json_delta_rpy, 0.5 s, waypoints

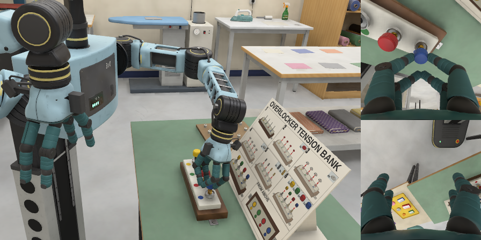R 260 -398 348, 0 0 -100, 0 100 0, 112, tips 19 -66 131, 19 66 131, -19 66 131, -19 -66 131. L 464 -54 102, -15 -20 -97, 80 -60 0, 18, tips 19 17 130, 19 -17 131, -19 -5 127, -19 7 127. Base. Camera 578 -806 660, -23 87 -44, 96 28 5

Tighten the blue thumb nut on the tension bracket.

{"right": {"position": {"x": -0.2, "y": 1.0, "z": 0.3}, "rotation": {"roll": -0.1, "pitch": 0.1, "yaw": 0.0}}, "left": {"position": {"x": -5.0, "y": 20.7, "z": 0.3}, "rotation": {"roll": -0.1, "pitch": 0.2, "yaw": -80.2}, "grip": 0.04, "thumb": {"thumb_x": -0.1, "thumb_y": -12.6, "thumb_z": -4.7}, "index": {"index_x": 0.0, "index_y": 20.1, "index_z": -8.7}, "middle": {"middle_x": 0.0, "middle_y": 7.5, "middle_z": -3.6}, "ring": {"ring_x": 0.0, "ring_y": -8.3, "ring_z": -3.9}}, "base": {"forward": -0.1, "left": 0.1, "turn_left": 0.0}}
